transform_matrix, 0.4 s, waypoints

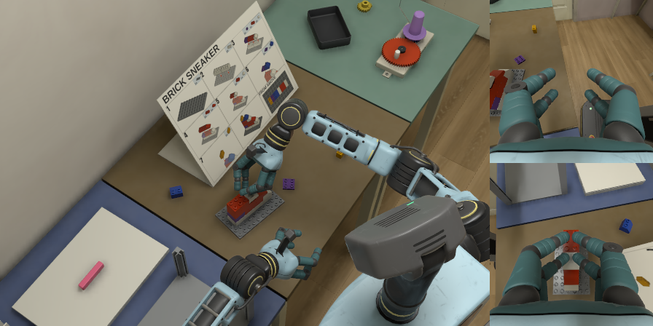R 548 -85 120, -4 71 -71, 100 5 0, 2, tips 19 -10 130, 19 9 130, -19 9 129, -19 -11 129. L 326 -69 150, 4 -82 -57, -100 -5 0, 44, tips 19 30 131, 19 -30 131, -19 -29 131, -19 30 131. Base. Camera -96 421 1446, 44 -35 -83, -64 -77 -2
right matrix: -0.038 0.999 -0.036 0.548 0.704 0.052 0.708 -0.085 0.709 0.002 -0.705 0.120; gripper: 0.002; thumb: 0.019 -0.010 0.130; index: 0.019 0.009 0.130; middle: -0.019 0.009 0.129; ring: -0.019 -0.011 0.129
left matrix: 0.024 -0.999 0.043 0.326 -0.573 -0.049 -0.818 -0.069 0.819 -0.005 -0.574 0.150; gripper: 0.044; thumb: 0.019 0.030 0.131; index: 0.019 -0.030 0.131; middle: -0.019 -0.029 0.131; ring: -0.019 0.030 0.131
base: 0.000 0.000 0.000

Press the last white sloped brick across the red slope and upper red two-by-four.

right matrix: -0.038 0.999 -0.036 0.547 0.704 0.052 0.708 -0.085 0.709 0.001 -0.705 0.107; gripper: 0.000; thumb: 0.019 -0.005 0.131; index: 0.019 0.004 0.131; middle: -0.019 0.005 0.131; ring: -0.019 -0.006 0.131
left thumb: 0.019 0.030 0.132; index: 0.019 -0.031 0.131; ring: -0.019 0.029 0.131
